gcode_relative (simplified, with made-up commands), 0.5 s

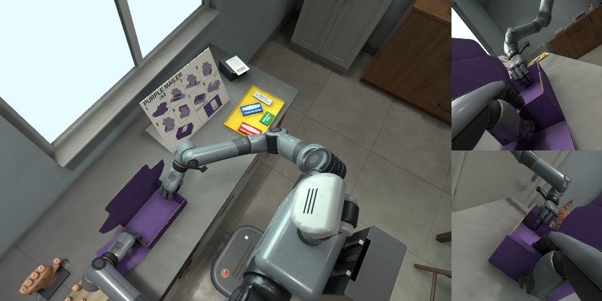R 518 17 36, 0 16 -99, 4 99 16, 14, tips 16 36 121, 25 65 125, 6 66 125, -14 66 121. L 518 250 38, 0 -37 -93, -17 91 -37, 0, tips 17 -41 123, 24 -53 125, 6 -45 64, -14 -43 57. Camera 189 248 1232, 19 -40 -90, -83 -55 6

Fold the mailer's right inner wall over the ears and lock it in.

T1 G91 G1 X0.6 Y-1.1 Z-0.4 A0.0 B0.0 C0.0 S0.2
T1 M100 (thumb) -0.1 1.3 -0.5
T1 M100 (index) -0.1 -1.5 -0.5
T1 M100 (middle) 0.0 -1.0 -0.5
T2 G91 G1 X0.1 Y-0.3 Z0.0
